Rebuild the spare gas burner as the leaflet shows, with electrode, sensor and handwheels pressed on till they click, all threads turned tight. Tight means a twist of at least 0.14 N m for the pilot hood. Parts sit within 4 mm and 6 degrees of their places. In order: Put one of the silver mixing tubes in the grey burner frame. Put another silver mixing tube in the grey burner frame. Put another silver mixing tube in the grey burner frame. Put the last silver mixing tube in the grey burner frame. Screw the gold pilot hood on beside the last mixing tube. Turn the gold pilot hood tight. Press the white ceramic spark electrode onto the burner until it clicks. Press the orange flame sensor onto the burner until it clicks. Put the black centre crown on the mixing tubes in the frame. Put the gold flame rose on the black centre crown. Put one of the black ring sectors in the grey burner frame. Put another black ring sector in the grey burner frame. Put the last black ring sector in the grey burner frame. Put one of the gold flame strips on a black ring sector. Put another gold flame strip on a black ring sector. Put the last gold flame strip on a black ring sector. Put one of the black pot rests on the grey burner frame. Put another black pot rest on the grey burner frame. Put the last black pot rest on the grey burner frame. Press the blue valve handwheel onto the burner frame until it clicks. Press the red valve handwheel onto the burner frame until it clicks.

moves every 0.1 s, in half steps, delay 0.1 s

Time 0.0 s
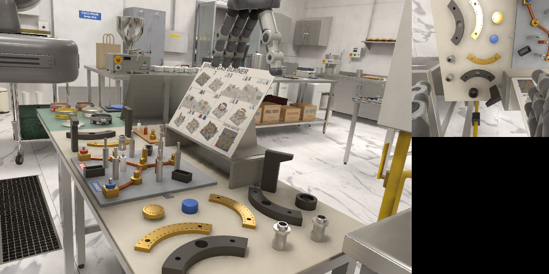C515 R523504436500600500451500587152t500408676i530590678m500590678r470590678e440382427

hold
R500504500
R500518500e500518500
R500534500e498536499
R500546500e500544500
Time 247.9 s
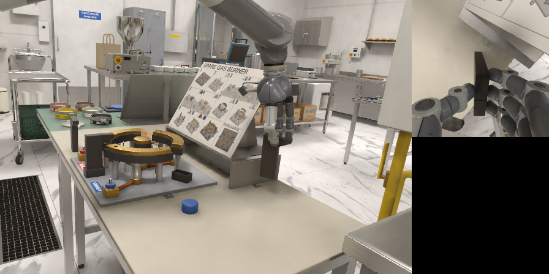C515 R551552470517598501546491588014t500481675i530519678m500518678r470518677e457450425

R433462430501520503500
R426470433499522502500
R416472446499522502500
R409472467501524503500
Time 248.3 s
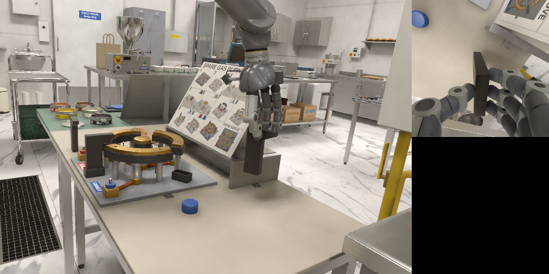C515 R532545455517598498561491579014t500481675i530519678m500518678r470518677e446429417

R403472495501524503500
R404470523499522502500
R407472547499524502500
R415474562501524503500
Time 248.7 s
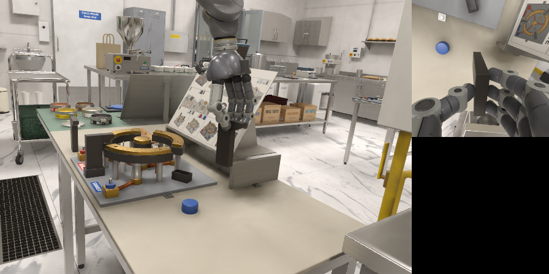C515 R511540461517599496575490566014t500481675i530519678m500518678r470518677e432417420

R424476570501522503500
R428476575499524502500
R430476579499524502500
R431476581502522501500
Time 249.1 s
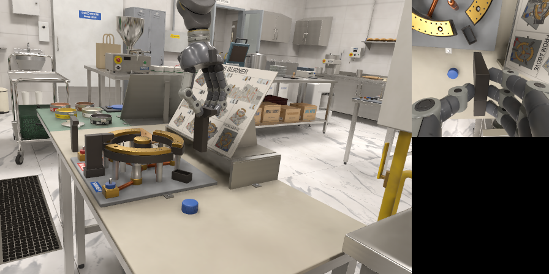C515 R497537475515599493584491553014t500481675i530519678m500518678r470518677e423414428

R436476580502522501500
R437478578500522500500
R435480582500522500500
R434480583502524501500
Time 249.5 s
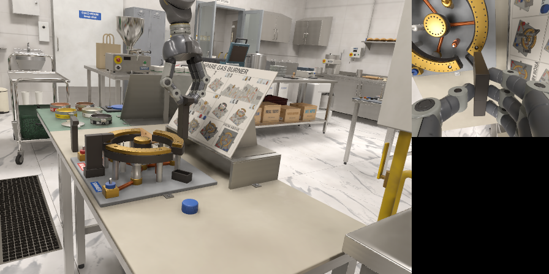C515 R483533493514599491592490538014t500481675i530519678m500518678r470518677e416414436

R436478580502524501500
R437478578502522501500
R438478581502522501500
R437478583500522500500
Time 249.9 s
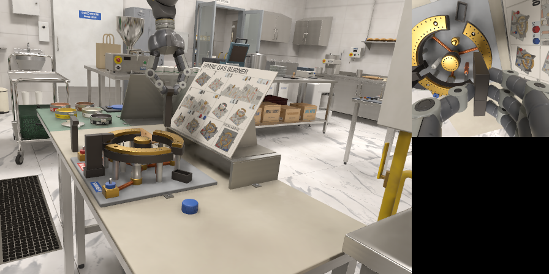C515 R469529512512599489598491520014t500481675i530519678m500518678r470518677e412417445

R436480580500520500500
R438490577502516501500
R443512570503510499500
R455544554e500534540
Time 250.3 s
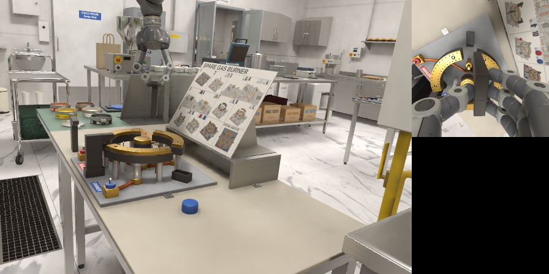C515 R455529529510599487599491507014t500481675i530519678m500518678r470518677e407423456

R477574528500502500500
R497590505
R502590497
R502576497
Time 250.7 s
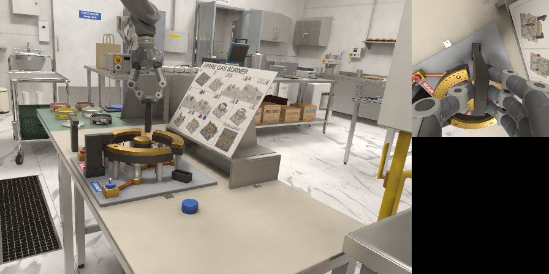C515 R452549533510599486599491506014t500481675i530519678m500518678r470518677e410432463

R501552498
R499526497
R500506496
hold
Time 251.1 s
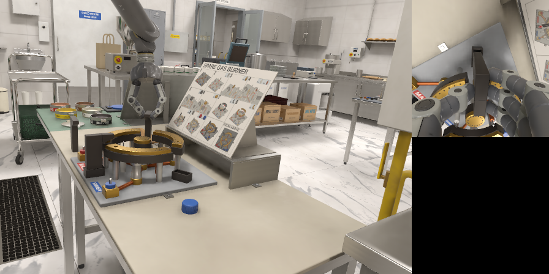C515 R452557533510599487599491506014t500481675i530519678m500518678r470518677e412436466

hold
Rt500519492i500489496m500488495
hold
hold
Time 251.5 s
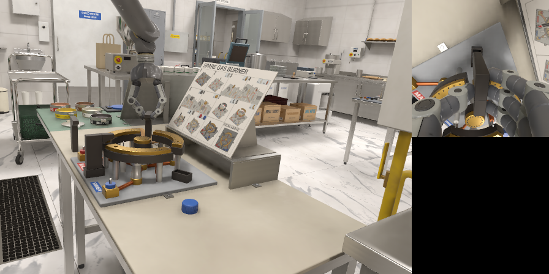C515 R453557533510599487599491506014t500481675i530518678m500518678r470518677e412436466

R498492499
hold
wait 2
R499496497503500499500
R499498497504500500500
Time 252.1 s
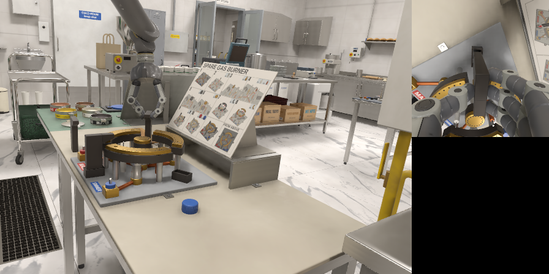C515 R452558533510599488599490506014t500481675i530518678m500518678r470518677e412435465

R499500497506500502500
R499502497
R498504499
R498504499
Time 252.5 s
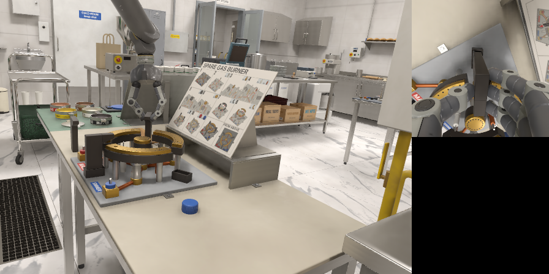C515 R452559532510599490599491506014t500481675i530518678m500518678r470518677e412435465

R500504500
R501504498
R500504500
R498502499
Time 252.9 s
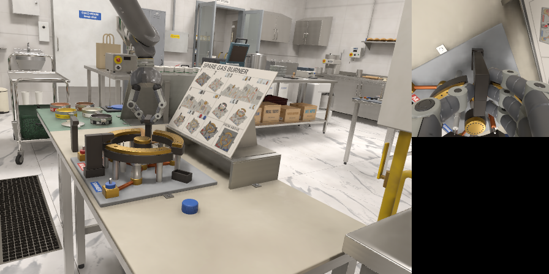C515 R452562532510599490599491506014t500481675i530518678m500518678r470518677e413436465

R498502499501500498500
R500504500
R500504500
R500504500
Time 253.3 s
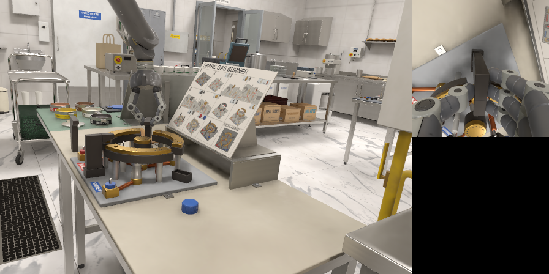C515 R453564533510599490599490506014t500481675i530518678m500518678r470518677e413437466

R499504497
R498502499
R500500500
hold
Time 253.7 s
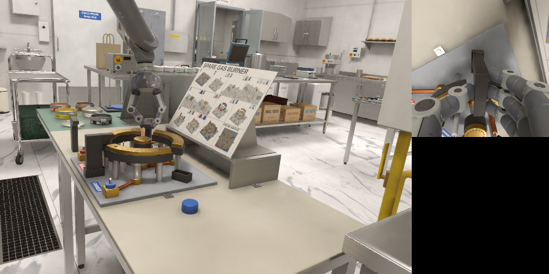C515 R453565532510599490599490506014t500481675i530518678m500518678r470518677e413438467

hold
R498500499t500516494i500491497m500490496r500492498
R499506497t500506498i500497499m500496499r500497499
R499504497t500499500i500501500m500501500r500501500
R499500497t500498500i500502500m500502500r500502500
R499486497t500497500i500503500m500503500r500503500
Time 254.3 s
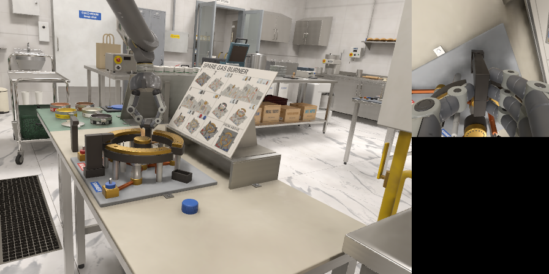C515 R453565532510599490599490506018t500479675i530520678m500520678r470520678e413438467

R497466498t500496500i500504500m500504500r500504500
R481440500t500492500i500507500m500507500r500507500
R460430503499496502500i500505500
R428450504497488501500
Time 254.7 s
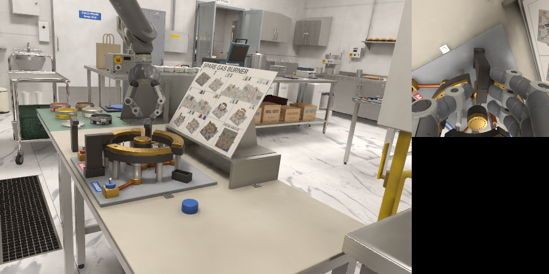C515 R448554533510599491599491507030t500473676i530526678m500526678r470526678e409431463

R404480505497480501500
R391498506497478501500i500501500
R392502504497478501500
R392504504497476501500
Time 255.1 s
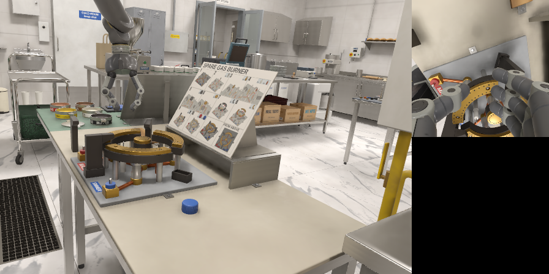C515 R425552534512599491597491523034t500470676i530527678m500527678r470528678e399426462

R392504504497476501500
R392504504497478501500
R391504506498478499500e463496505
R395506504498480499500e466500509
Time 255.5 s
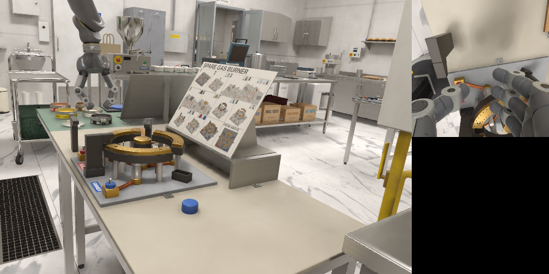C515 R401553535514599492591491541034t500470676i530528678m500528678r470528678e390424463

R407510504497482501500e465502510
R431516503499488502500
R458518502
R483512501
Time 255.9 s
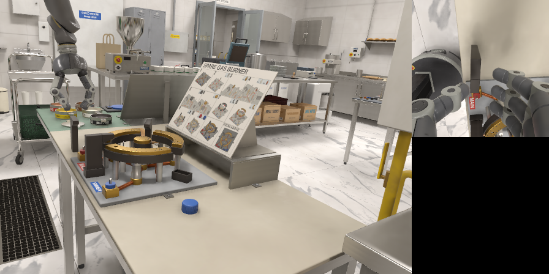C515 R385556536515599492587491549034t500470676i530528678m500528678r470528678e384425465

R496504500
hold
hold
R501510498
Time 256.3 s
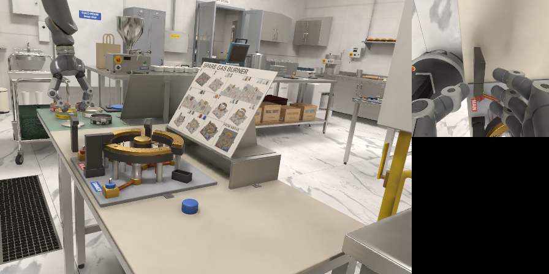C515 R385556536514599492587491549034t500470676i530528678m500528678r470528678e383425466

R501524498
R500538500
R500544500
R501540498
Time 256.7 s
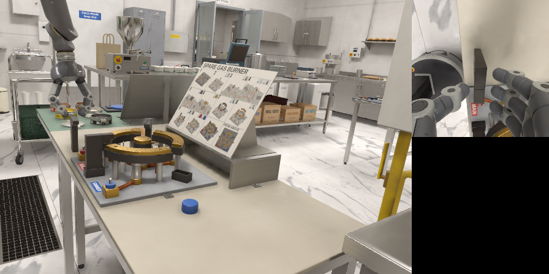C515 R385564536514599492587492549034t500470676i530528678m500528678r470528678e383429469

R501528498
R501514498
R500502500
hold
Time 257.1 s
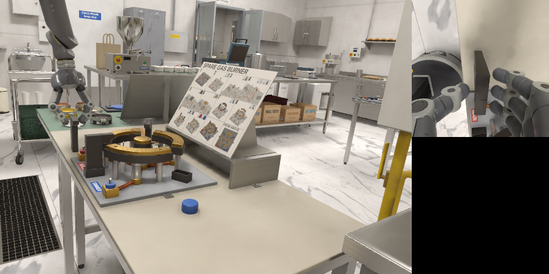C515 R385568536514599492587492549034t500470676i530528678m500528678r470528678e383431471

hold
Rt500503500i500496500m500495500r500496500
Rt500511500i500488500m500488500r500489500
R500500500m500488500r500489500
Rt500510500i500495500m500494500r500495500
Rt500501500i500501500m500500499r500495500
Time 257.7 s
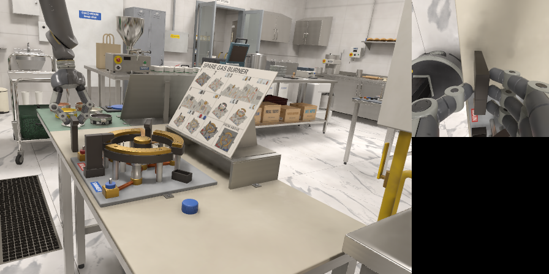C515 R385568536514599492587492549017t500478676i530518678m500518679r470519678e383431471

Rt500506498i500496499m500495498r500497499
Rt500514494i500490496m500489496r500492497
Rt500521490i500487495m500486495r500489495
Ri500489496
Rt500521491i500489496r500489496
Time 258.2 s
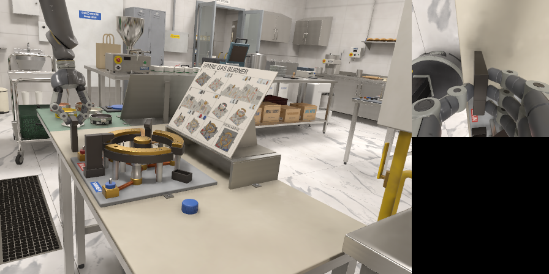C515 R385568536514599492587492549014t500480675i530517678m500517678r470518677e383431471

R500496500
R501482498
R503462499
R509432497
R518406490500502500500
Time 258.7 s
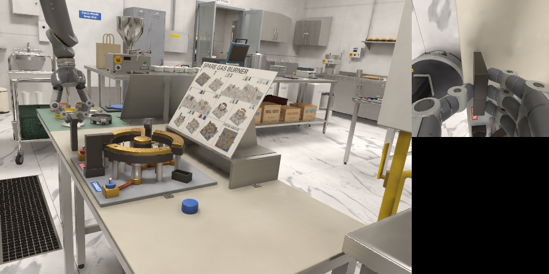C515 R386561535514599492587492549014t500480675i530517678m500517678r470517677e384427467

R534400481500514500500
R551408473500530500500
R564428468500544500500
R568446465500554500500
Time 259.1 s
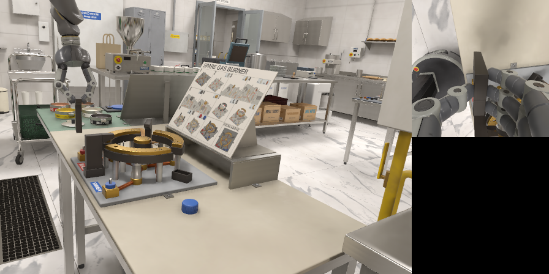C515 R396543530512599490595491530014t500480675i530517678m500517678r470517678e386417456

R571460465500560500500
R573470464500560500500
R574478462500560500500
R576482461500560500500
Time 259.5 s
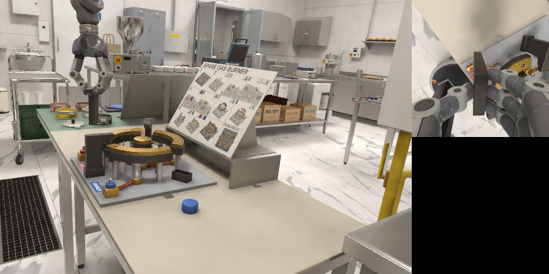C515 R412537522506599485598492483014t500480675i530517678m500517678r470517677e390414451

R576486461498558499500
R577490459498558499500
R577494459501558498500
R577494459501558498500
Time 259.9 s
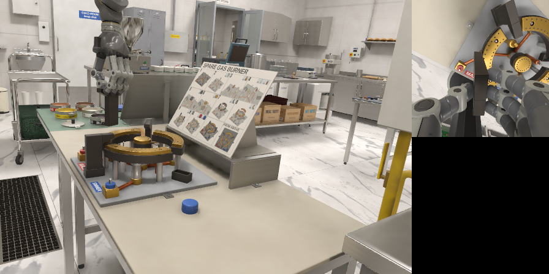C515 R429536513499599484581491441014t500480675i530517678m500517678r470517677e396413448

R577494459500558500500
R577496459500558500500
R577496459499558497500
R576494461499558497500
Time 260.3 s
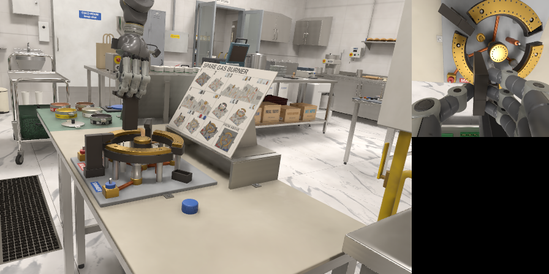C515 R444536505493599485551491414014t500480675i530517678m500517678r470517677e402414447

R576494461501558498500
R577494459501558498500
R578494457501558498500
R575494458501558498500e537512491
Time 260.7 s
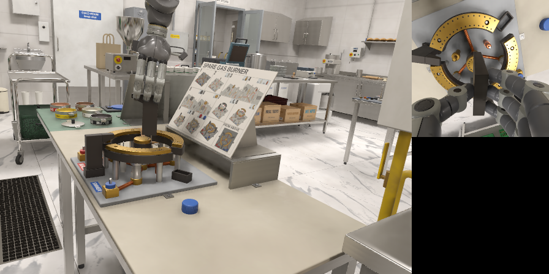C515 R461536496488599490508491401014t500480675i530517678m500517678r470517677e408416446

R578496457498560499500e539514492
R578500457498556499500
R578520457501544498500
R567542463501528498500
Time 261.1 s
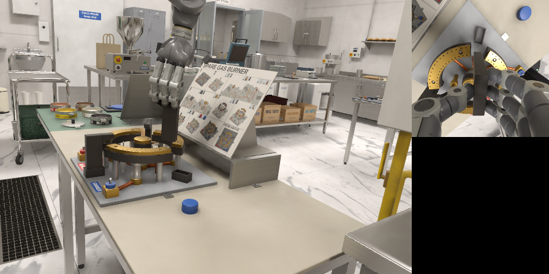C515 R478537486484599496465490407014t500480675i530517678m500517678r470517677e418420445

R542566475501514498500
R514576493
R497564501
R497540501499498497500
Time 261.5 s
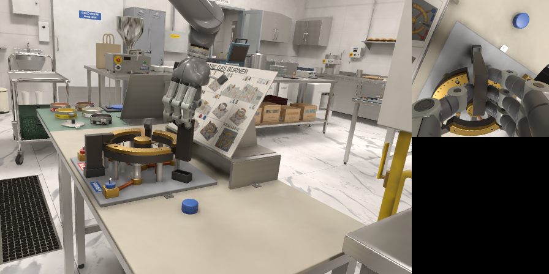C515 R486553482484599497455490411014t500480675i530517678m500517678r470517678e425428448

R498516499
hold
hold
hold
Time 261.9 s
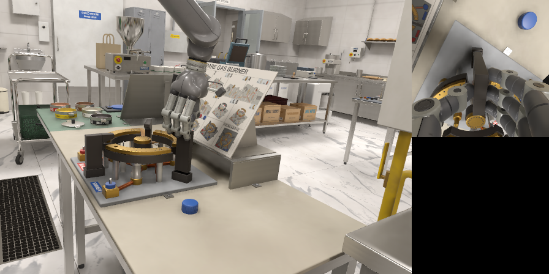C515 R486557482485599497456491411014t500480675i530517678m500517678r470517678e426429449

hold
hold
R498498499
R498502499
R498504499
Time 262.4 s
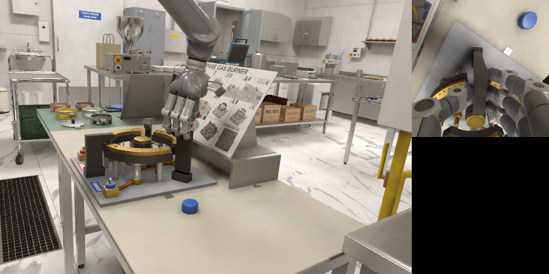C515 R486558482485599497456491411014t500480675i530517678m500517678r470517678e426429450

R501504498
R501504498
R500504500
R498504499
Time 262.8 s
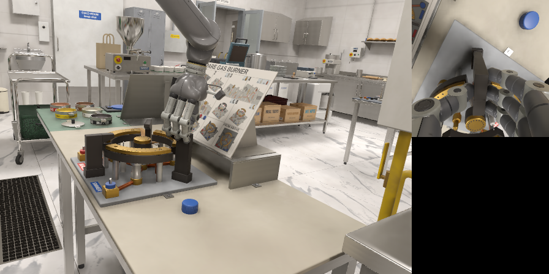C515 R486560482485599497456491411014t500480675i530517678m500517678r470517678e427431450

R498502499
R500502500
R500504500
R500504500
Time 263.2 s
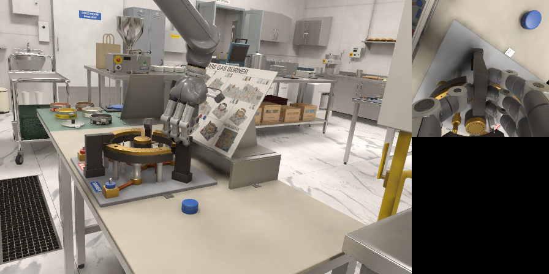C515 R486562482485599497456491411014t500480675i530517678m500517678r470517678e427432451

R500504500
R501504498
R499504497
R498502499
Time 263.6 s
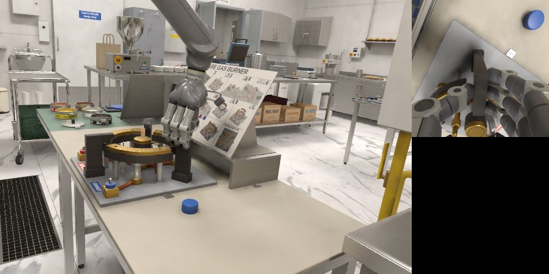C515 R486565482485599497456491411014t500480675i530517678m500517678r470517678e428433451

hold
R500498500
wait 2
R500504500t500511496i500495498m500494498r500494498
Rt500501500i500499500m500499500r500499500
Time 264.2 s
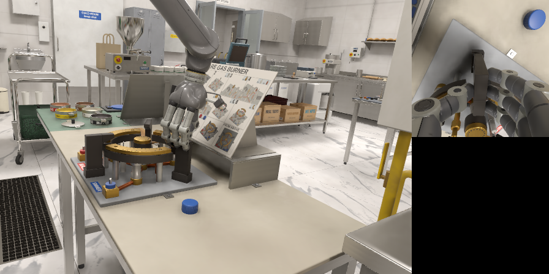C515 R486565482485599497456491411014t500480675i530518678m500517678r470517678e428433452

Rt500498500i500501500m500501500r500502500
R500500500t500497500i500503500m500503500r500503500
R499488497499500502500t500496500i500504500m500504500r500504500
R499472497t500495500i500506500m500507500r500506500
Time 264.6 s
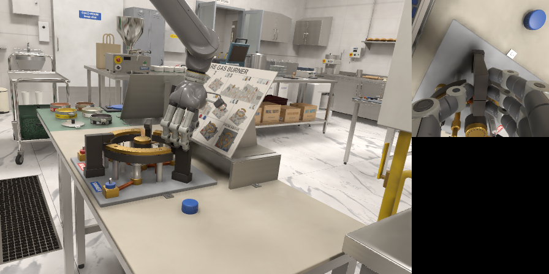C515 R486565482485599497456491411019t500477676i530520678m500520678r470520678e428433451

R500464500m500505500
R500468500
R500480500
hold
